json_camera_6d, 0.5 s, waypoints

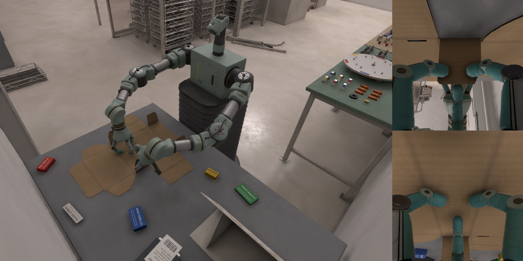R -364 115 1300, 11 85 52, 97 -21 14, 39, tips 0 -27 131, 23 14 131, -24 14 133. L -267 140 1189, -46 27 84, -38 80 -47, 32, tips 0 24 133, 21 -12 133, -21 -12 133. Base. Camera 976, 5 -74 -67
{"right": {"position": [-0.364, 0.115, 1.300], "rotation": [-0.230, -0.487, 0.843, 0.967, -0.209, 0.143], "gripper": 0.039, "thumb": [0.000, -0.027, 0.131], "index": [0.023, 0.014, 0.131], "middle": [-0.024, 0.014, 0.133]}, "left": {"position": [-0.267, 0.140, 1.189], "rotation": [0.802, 0.535, 0.266, -0.379, 0.799, -0.467], "gripper": 0.032, "thumb": [0.000, 0.024, 0.133], "index": [0.021, -0.012, 0.133], "middle": [-0.021, -0.012, 0.133]}, "base": [0.000, 0.000, 0.000]}

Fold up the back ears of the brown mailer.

{"right": {"position": [-0.364, 0.122, 1.308], "rotation": [-0.226, -0.486, 0.844, 0.967, -0.216, 0.134], "gripper": 0.043, "thumb": [0.000, -0.029, 0.135], "index": [0.027, 0.013, 0.136], "middle": [-0.024, 0.014, 0.133]}, "left": {"position": [-0.310, 0.135, 1.241], "rotation": [0.788, 0.541, 0.293, -0.387, 0.806, -0.448], "gripper": 0.032, "thumb": [0.000, 0.024, 0.132], "index": [0.021, -0.011, 0.132], "middle": [-0.021, -0.012, 0.132]}, "base": [0.000, 0.000, 0.000]}
